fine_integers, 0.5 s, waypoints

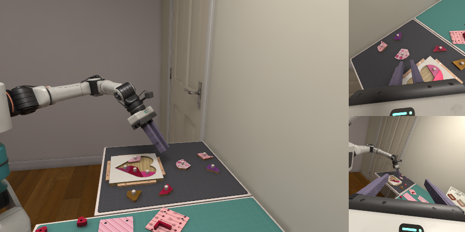R 403 -157 319, 30 95 -7, 92 -27 27, 128. L 557 460 73, 61 11 -78, 18 -98 0, 24. Base. Camera 974 -218 435, -46 84 -28, 87 49 3
40272,-15675,31897,-13768,-13379,-15766,12800,55736,46028,7284,-29040,-2644,-10095,2353,0,0,0

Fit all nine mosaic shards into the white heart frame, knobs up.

40295,-15680,31934,-13760,-13379,-15758,12800,70277,51858,5519,-28666,-3746,-10032,2353,1,0,0
